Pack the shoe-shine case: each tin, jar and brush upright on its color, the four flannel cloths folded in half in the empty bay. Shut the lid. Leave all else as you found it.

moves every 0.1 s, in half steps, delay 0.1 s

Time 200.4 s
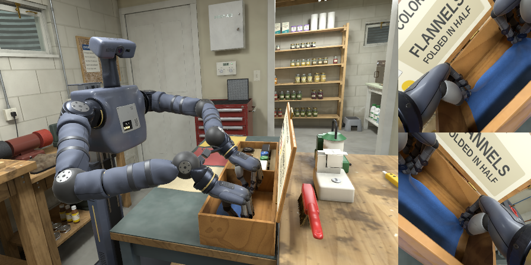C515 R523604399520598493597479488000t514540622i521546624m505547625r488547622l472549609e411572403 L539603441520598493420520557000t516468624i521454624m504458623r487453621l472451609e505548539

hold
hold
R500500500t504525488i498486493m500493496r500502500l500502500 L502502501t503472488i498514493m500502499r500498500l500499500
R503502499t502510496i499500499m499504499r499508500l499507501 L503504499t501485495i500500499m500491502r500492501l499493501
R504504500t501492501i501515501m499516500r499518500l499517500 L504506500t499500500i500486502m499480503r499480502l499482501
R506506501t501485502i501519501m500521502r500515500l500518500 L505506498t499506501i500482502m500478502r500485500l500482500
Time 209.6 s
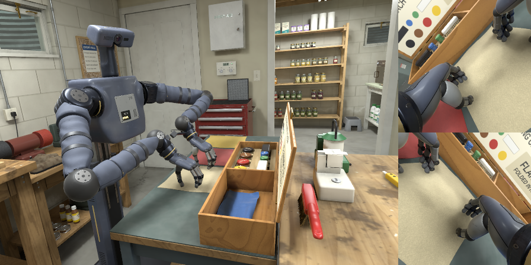C515 R484611477503600499600497493044t514518625i521577625m504577625r488576622l472579609e412577413 L499611521503600499415503553044t515483624i521424625m504423625r487423622l473421609e507544607

L501502498
Rt501500500 L500504500
hold
hold
Rt501500501
hold
Lt501500501i500500501
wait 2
R501508498t500505500i500495500m500495500r500495500l500495500 L503504499t501494500i500506500m500505500r500506500l500504500
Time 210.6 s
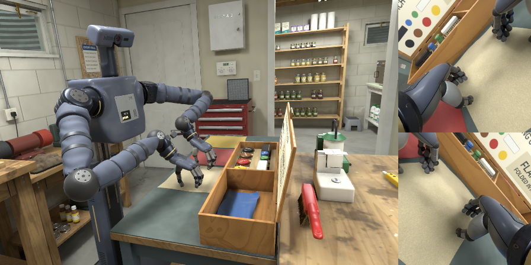C515 R484611477503600499600497493044t515517624i521577625m504577625r488576622l472579609e412577413 L499611520503600499415503553044t514483625i521424626m504423625r487423622l473421609e507544607

R504508497 L505504498
R506508497i500495500m500495500r500495500l500495500 L508504498i500506499r500506500l500504500
R509508496t500501500i500495500m500495500r500495500l500495500 L511504497t501499499i500506499m500505500r500506500l500504500
R510508494i500495500m500495500r500495500l500495500 L513504498i500505500r500506500l500504500
R510508494i500495500m500495500r500495500l500495500 L513504498m500505500r500506500l500504500
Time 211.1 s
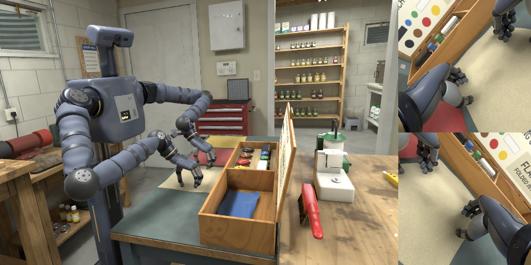C515 R484611477503600499600497493040t515515625i521570625m504570625r488569622l472572609e412576413 L499611520502600499415502553037t515483625i521432625m504430625r487432622l473427609e507544607

R509508496t500503500i500495500m500495500r500495500l500495500 L511504497t500498500i500504500m500505500r500506500l500505500
R509508496501502498500t500503500i500495500m500495500r500495500l500495500 L510504498t499498500i500505500m500505500r500506500l500505500
R508508493i500494500m500495500r500495500l500495500 L510504498i500505500m499505500r500506500l500505500
R507508495i500494500m500495500r500495500l501495500 L510504498i500504500m499505500r500506500l500505500
R507508495t499505500i500494500m500495500r500495500l501495500 L510506498t499496500i500505500m500505500r500506500l500506500
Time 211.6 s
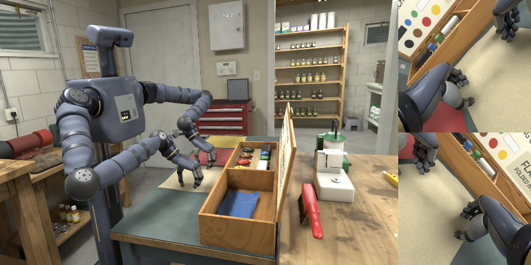C515 R486611476503600499600497493036t516510625i521560626m504561625r488561622l472563609e413576413 L501611520502600499415502553034t516488624i521439625m504438625r487442622l472435609e507543607

Ri500494500m500495500r500495500l500495500 Li500505500m500505500r500506500l500506500
R506506497i500494500m500495500r500495500l500495500 L507504499i500505500m500505500r500506499l500506500
Ri500494500m500495500r500495500l500495500 Li500505500m500505500r500506499l500506500
Ri500494499m500495500r500495500l500495500 Li500505500m500505500r500505500l500506500
Ri500493499m500495500r500495500l500495500 Li500506500m500505500l500506500
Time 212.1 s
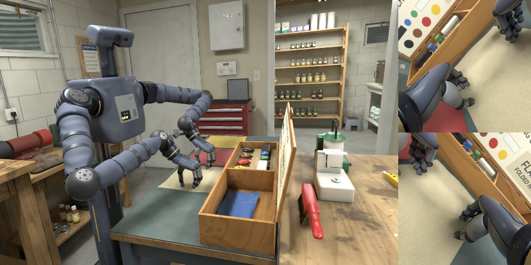C515 R486611476503600499600497493029t516508625i521552626m504553626r488553622l472555609e413576414 L501611519502600499415502553028t516489625i521447626m504446625r487451622l472444610e507543607

Rm500495500r500495500l500495500 Li500506499m500505500l501506500
R505508496m500495499r500495500l500495500 L505506498i500505499m500505500l501505500
Rt500520498i500496499m500497499 Lt500485499m500502499
Rt501535494i499491496m500495497 Lt501470495i499509496m501505497
Rt503547487i498485492m501492495 Lt503458488i498516492m501509495
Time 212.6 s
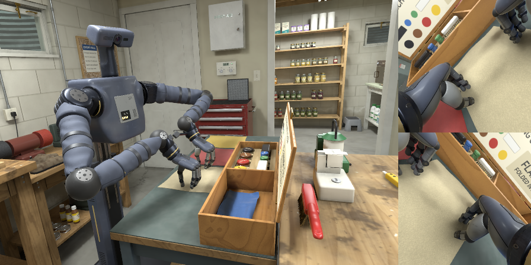C515 R486611476503600499600497493011t515519624i521543623m504547624r488547622l472549609e413576414 L501611519502600499415502553013t515481624i521455624m504452624r487453622l473451610e507543606

Rt500505500i500504501m500500501 Lt504458486i498517491m501510496
Rt501508499i500499500m500499501 Lt503473489i498513493m501508497
Rt502520494i499491496m500497500
Rt503530488i498485492m500493496 Lt504474489i498515492
Rt504528487i498485492 L502500501
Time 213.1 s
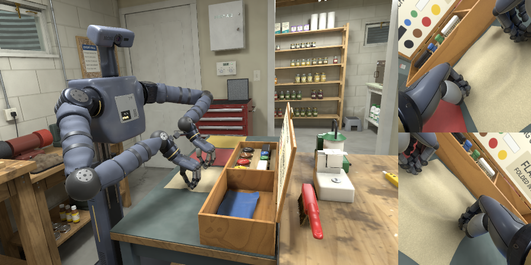C515 R487612476503600499600497493000t514537622i520545624m505542623r488547622l472549609e413576414 L502612519503600499415503553000t514462621i521455624m504458623r487453622l473451610e507544607

Rt504526488
R501500498t503521491i499489494m499498498r499504501l499503501 L500498500t504480491i498511494m501500499r500497501l498496501
R503496499t501500500i501510502m498514503r498519503l496517503 L500494500t502501500i501488503m499484504r499481503l496485503
R503488499499500502500t500475503i501536504m499535504r498536501l498535501 L500486500t501526503i501465503m498461505r497464502l497467501
R503480499501500503500t500466502i501539502m500541503r499534499l502532499 L499478502t500535503i500459501m499457502r500466500l502462497
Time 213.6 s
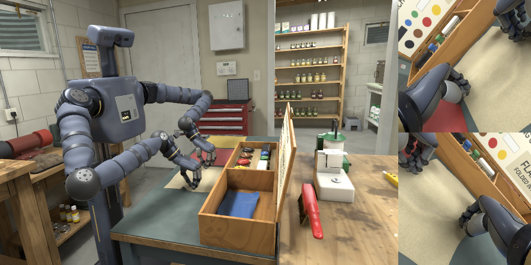C515 R487611476503600499600497493006t515535623i521556626m505556626r486565625l468565612e413576413 L502610519503600499415503553007t516465622i522443627m503442627r486435625l469436613e507543607

R503478499t499469502i500529500m499533500r502521498l503525496 L499478502499500502500i499472500m501470499r502480498l503474496
R501484498i499516498r502511498l503511497 L500484500t500516500i498482498m502485498r502491498l502488497
R501490498t500494500m498508499r501507499 L500492500m501495499r501493498l502497499
Ri500505499m499503499 Li500495499
Rl501501500 Lt500501500i500499500l501499500
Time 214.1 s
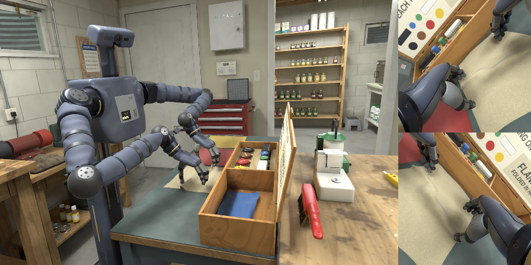C515 R488607475502600499600498493071t515504625i521589626m504590626r487590622l472590609e415574413 L502607520502600499415502553072t515496625i521409625m504410626r487410622l473409608e507541608

hold
Ll499499500
Rl500502500
hold
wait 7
R500502500501500503500
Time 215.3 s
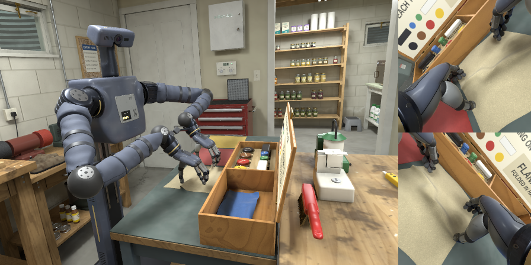C515 R488607475502600499600498493072t515503625i521590625m504590625r487591622l473591609e415574413 L502607520502600499415502553072t515497625i521409626m504410626r487409622l472408608e507541608

R502504501 L503504499
R502506501 L506508497502502501500
R500510500 L509512496
R500512500500498500500 L509512496
R500512500 L508512498499500502500
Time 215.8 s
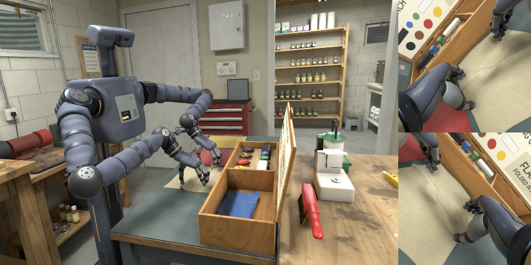C515 R488609476501600500600499493072t515504625i521590625m504590625r487591622l473591609e415575413 L504609519502600500416501554072t515497625i521409626m504410626r487409622l472408608e507542607

R500512500 L506508497
R499510502 L505506498
hold
hold
hold
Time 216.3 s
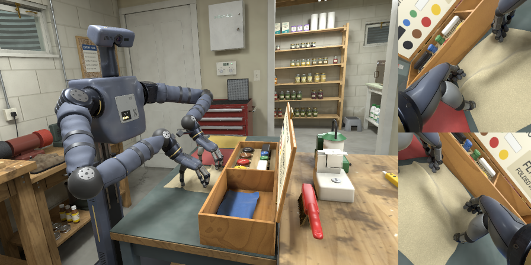C515 R488610476501600500600499493072t515504625i521590625m504590625r487591622l473591609e414575413 L505610518501600499416501554072t515497625i521409626m504410626r487409622l472408608e507542608

R498500499
R500504500 L500502500
R500508500 L500504500
R500510500 L500504500
R500510500 L500504500
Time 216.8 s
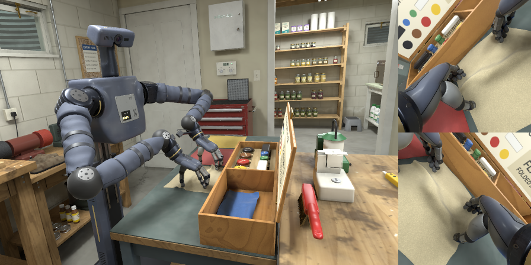C515 R488611476501600500600499494072t515503625i521590625m504590625r487591622l473591609e414575413 L505611518501600499416501554072t515497625i521409626m504410626r487409622l472408608e507542608

R498512499 L498504499
L501504498
R499510497 L501504498
L500506500
Lm501499500
R498510499m501501501 L500506500
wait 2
Rt500504500i500495500m500495500r500495500l500495501 Lt500496500i500504500m500505500r500505500l501505501
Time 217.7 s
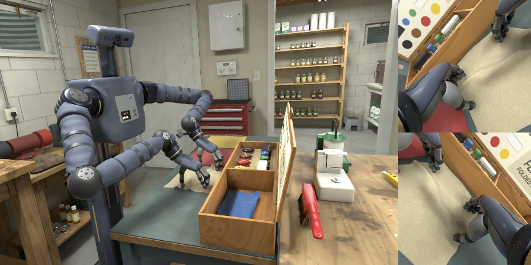C515 R488611476501600500600499493072t515503624i521590625m504590625r487591622l473591609e414575413 L505611519501600500415501553072t515497625i521409626m504410625r487409622l472408608e507543607

Rl500495501
Rt500505500i500495500r500495500l499496500 Lr500505500l500506500
Ri500495500m500495500r500495500l499501499 Lt500495500i500504500m500505500r500505500l500505500
Rt500506500i500495500r500495500l499503498 L500508500i500504500r500505500l500504500
Ri500495500m500499500r500495500l499506498 Lt501499500i500504500m500505500r500505500l500505500
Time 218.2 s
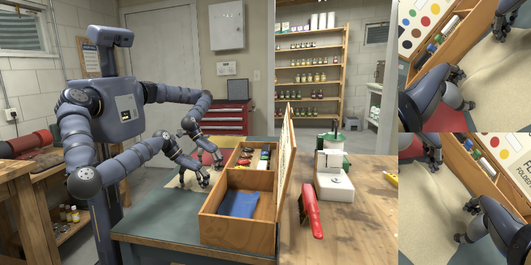C515 R488611476501600500600499494067t514504624i521582625m504589625r487583622l473582611e414575413 L505611518501600499416501554068t514497624i521415626m503412625r488417622l473417609e507543607

Ri500495500r500495500l499508498 Li500504500r500505500l500505500
R501512498t501507500i500495500r500495500 L500506500i500504500r500505500l500505500
Rt501503500i500495500m501500500r500495500 L500506500500500500500i500505500m501505500r500505500l500505500
Rt501503500i500495500r500495500 L500508500m501500500r500505500l500505500
R499510497r500495500 Li500505500r500505500l500505500
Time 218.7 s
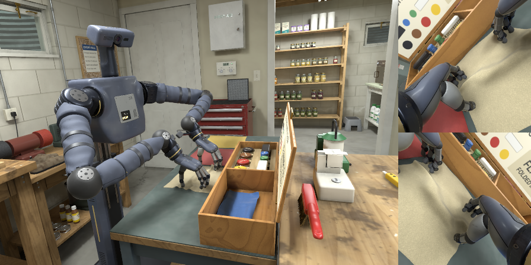C515 R488612476501600500600499494066t514503624i521579625m504589625r487576622l472590609e414575413 L505611518502600499416502554066t514498624i521419626m504415625r488424622l473425609e507543607

Ri500495500r500495500 Lm500498500r500505500l500505500
R498510499500500500500r500495500 Lr500505500l500505500
R498512499t500504501i500499500r500501500 L499506502500500500500r500505500l500505500
Rt501518500i500493499m500496500r500508500 Lr500505500l500505500
Rt502532497i500486497m500492499l500499500 Li500505499r500505500l500505500
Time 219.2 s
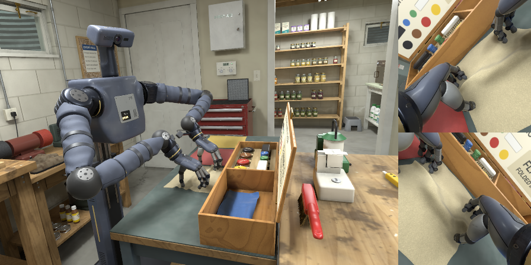C515 R488611476501600500600499494065t514504624i521579626m505589625r487573622l472590609e414575413 L505611518502600499416502554065t514497624i521421626m504413625r488432622l472432609e507543607

Rt503541493i499480496m500489499 L500508500i500505499r500505500l500505500
R502510496499502497500t504540492i499484496m500489499r500499500l500498500 Li500506500r500505500l500505500
Rt504537490i500488497m500489499r500493500l500498501 L503508499498500499500i500504500r500505500l500505500
R505508498499500497500t502518493i500489498m500488499r500489500l500497501 Li500504500r500505500l500505500
R499508497t501509497i500489498m500489499r500489500 L499510502499500497500i500505500r500505500l500505500
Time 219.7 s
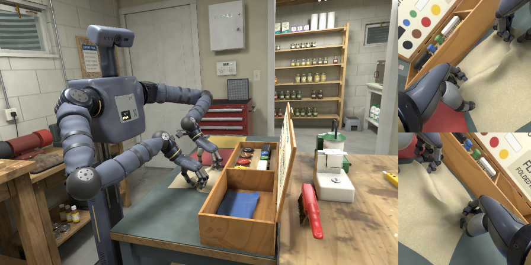C515 R488612476503600500600497493007t517545617i521559622m505575623r487572622l472587610e414576413 L505611518502600499416502554062t514498624i521428625m504413625r488440622l472440609e507543607

R496510498501500498500t501509497i499488497m500490499r500492500l501500500 L499508502r500505500l500505500
Rt501512496i499486496m500490499r500494500l500501500 L499508502499500497500i500504500r500505500l500505500
R496512498t501513495i499485496m500493500r500495500 L502508501497500496500i500505500r500505500l500505500
R497512496499500502500t502514494i500483495m500494499r500495500l500501500 Lr500506500l500506500
R497514496t502516493i500483494m500495499r500495500 Li500505500r500506500
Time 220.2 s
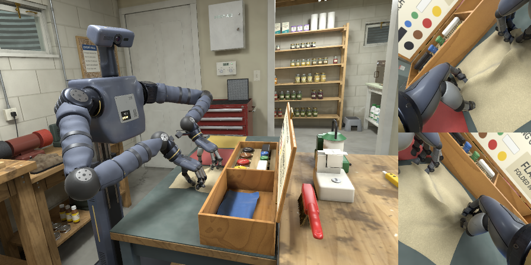C515 R488612476505600500600495494001t516544619i520557624m505563623r487561622l472587610e412576413 L505611518503600498416504554058t514497624i521435625m504413625r488448622l472448609e507544608

Rt502517492i500482493m500495499r500495500 Li500505500r500505500
Rt502518492i499482493m500495499 Li500505500
Rt502518491i499481493m500495499r500497499 L502508501i500505500
R497514501t502519491 Li500505500
R497514501i498480492m500495498r500497499 Li500505500
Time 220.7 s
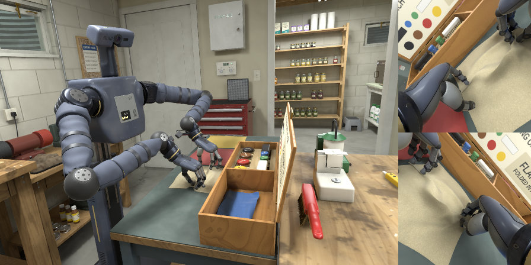C515 R488612475506600500600494493000t517544620i523556625m505561624r487557622l472587610e412576413 L505611518503600498416504554055t514497624i521441625m504413625r488453622l472451609e507544608

R497514505501500503500t502521490m500494498 Li500505500
Li500506500
Ri499479491m500494498r500498500 Li500506499
Rt504522489 L500508500i500507499
Rm500494498r500498500 Lt501488500m500502500r500489500l499493501
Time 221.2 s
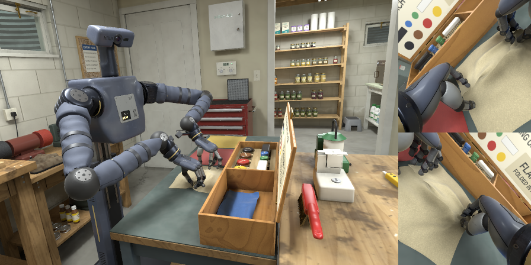C515 R488612476506600500600494493000t515543621i520556626m505560624r487554622l472587610e412576413 L505611518503600498416504554050t514497624i521450625m504413625r488453622l472451609e507544608

Lt502473498i499510496m500507500r500485500l501484500
Lt504459493i498516492m500511498l501486500
Ri499478491 Lt504456490i498517491m500512498r500496500l501494499
Lt504466489m500512498r500505500l500504500
Lt503477492i499509495m500510499r500508500l500508500
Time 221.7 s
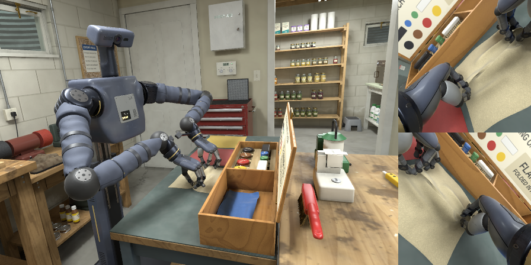C515 R488611476506600500600494493000t516543621i522555626m504559624r487554622l472587610e412576413 L504612518503600498416504554009t514467621i520460621m504427623r487440622l472439609e506544608

Rt503524488m500493497r500498500 Lt504478492m500508499r500508500l500507500
R497516501 Lt505477492m500506500r500507499l500506500
Ri497479490 Lt505477491m500505500r500506499l500505500
Lt505477490r500505499l500505500
Lt506477490i498513493m500505499r500504500
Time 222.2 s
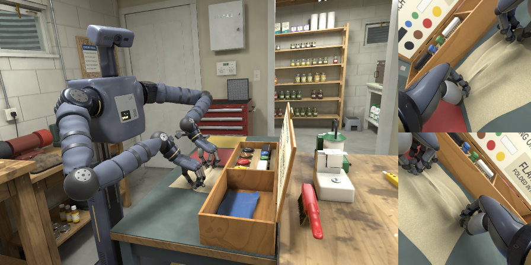C515 R488611476506600500600494493000t516543621i522555626m504559624r487553622l472587610e412576413 L504612518504600498416505554002t513463621i520458623m504435623r487450622l472448610e506544608

Lt506477490l501503500
Lt506477490m500505499
Ri497478490
Lm500504499
Lm500504499
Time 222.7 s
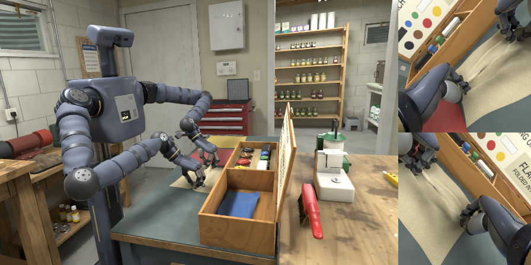C515 R488611475506600500600494493000t516542621i522555626m504559624r487553622l472587610e412576413 L504612518504600498416505554000t511455619i521459622m504437623r487453622l473452610e506544608

R497514501 L503500499
R497510501 L503498499
R499506502t503525487 L502492501
R500498500r500498499 L502488501
R503488499 L500484500
R504480500 L500480500
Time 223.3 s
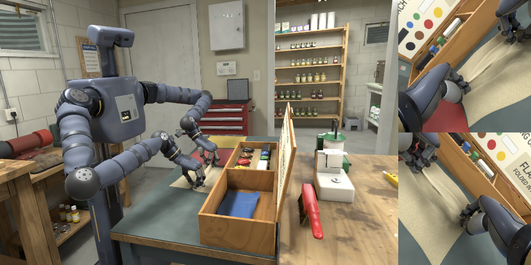C515 R489610475504600500600496493000t516543621i523555626m504559624r487552622l472587610e413575413 L505610518504600498416504554000t511455619i521459622m504438623r487453622l473452610e506543608

R504476500 L500478500
R503476499 L500478500
R505474498m500493497r500499500 L500480500
R505474498 L500480500
R505476498 L500478500
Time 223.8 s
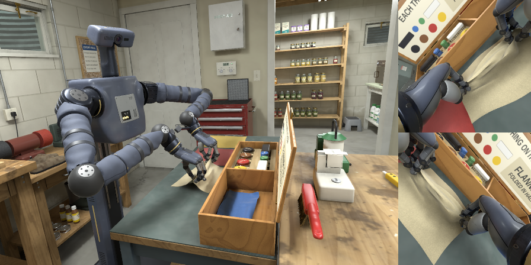C515 R490603475504600500600496493000t516543621i523555626m504559624r487552622l472587610e416572412 L505604518504600498416504554000t511454619i521459622m504438623r487453622l473452610e507540609

R505476498 L500478500
R503478499 L498482499
R503482499 L498484499e503486499
R503486499 L500486500
R503490499 L500492500
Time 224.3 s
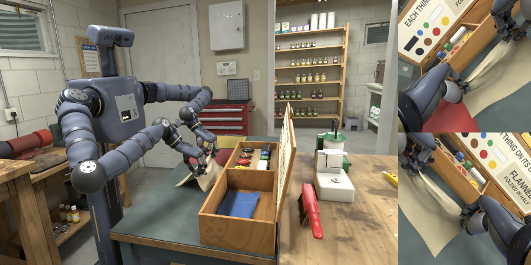C515 R491598475504600500600496493000t516543621i523555626m504559624r487552622l472587610e418570412 L505599518504600497416505554000t511454619i521459622m504438623r487453622l473452610e507538609

R503494499 L500496500
hold
hold
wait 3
R499492497 L501492498
R501484494 L503482495
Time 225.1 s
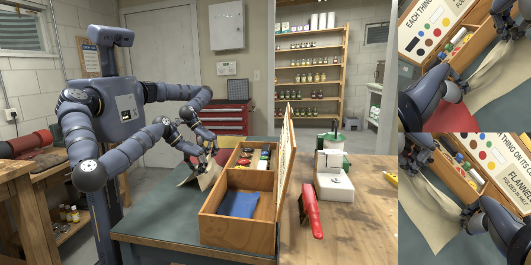C515 R491597475504600500600496493000t516543621i523555626m504559624r487552622l472587610e419569412 L505598518504600498416504554000t511454619i521460622m504438623r487453622l473452610e507537609

R501472489498500499500 L504470488501500498500
R501462485 L504462484501498498500
R502454479498500499500e503482490 L505452478499498497500
R504448471497502496500 L506446472500500496500
R501450464 L502448462e517468459
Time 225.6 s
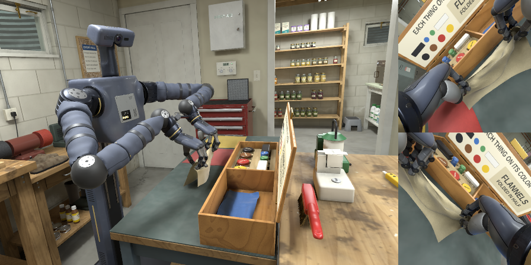C515 R492587470506600499600494493000t516543621i523555626m504559624r487552622l472587610e420564409 L506587514506600497415506553000t511454619i521460622m504438623r487453622l473452610e510531604

R496454457498500499500 L497452455501500498500
R493458449498500499500 L495456450499498497500
R493462446499500497500 L493462446499500497500
R491464445499500497500 L491464445499500497500
R491466445499500497500 L491466445499500497500
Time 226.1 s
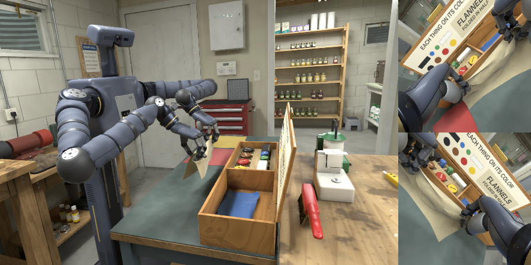C515 R491576459508600497599492493000t516543621i523555626m504559624r487552622l472587610e414558403 L505576502508600498416508553000t511454618i521460622m504438623r487453622l473452610e513526591

R492468443 L492468443499500497500e504476437
R493472442499500497500 L493472442499500497500
R494474440 L494474440499500497500
R495476438499502497500 L495476438499502497500
R496480439499504497500 L496480439497504496500
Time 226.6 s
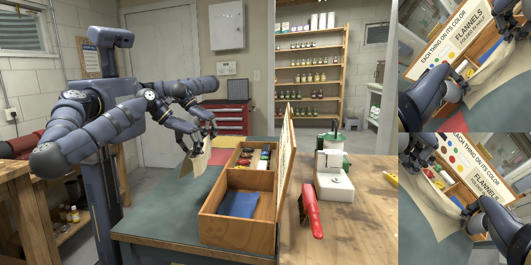C515 R489567441510599496599490493000t516543621i523555626m504559624r487552622l472587610e400550396 L503567484510599497416510553000t511454618i521460622m504438623r487453622l473452610e514521570

R497482437499504497500 L499482438497504496500
R499484438499502497500 L500484436e490486442
R500486436499502497500 L498486436499502497500
R498488436499504497500 L497486437500504496500
R499488438499504497500 L499486438
